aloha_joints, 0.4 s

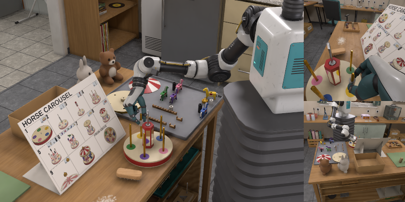R joints 9 32 94 74 -80 -18, 425 -261 912, -26 44 -86, 85 52 1, 5, tips 15 33 124, 15 62 125, 7 45 63, -10 43 56, -22 42 50. Torso joints 455. Base. Camera 570 1076 1860, -12 -84 -54, -99 14 0
[0.150, 0.564, 1.638, 1.295, -1.388, -0.321, 0.05, 0.015, 0.033, 0.124, 0.015, 0.062, 0.125, 0.007, 0.045, 0.063, -0.010, 0.043, 0.056, -0.022, 0.042, 0.050, 0.455, 0.000, 0.000, 0.000]

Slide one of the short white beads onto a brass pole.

[0.170, 0.486, 1.466, 1.247, -1.349, -0.475, 0.00, 0.015, 0.040, 0.122, 0.016, 0.055, 0.123, 0.007, 0.045, 0.063, -0.010, 0.043, 0.056, -0.022, 0.042, 0.050, 0.455, 0.000, 0.000, 0.000]
